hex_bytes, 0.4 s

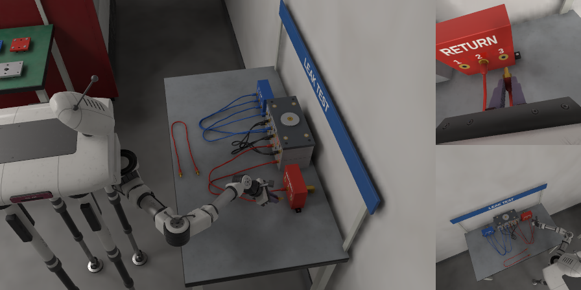R 231 1551 988, 70 71 9, 14 -1 -99, 14. Base. Camera 1621, -1 76 64, 100 2 0

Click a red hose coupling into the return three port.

8318028C48107F67EFFFF800800800
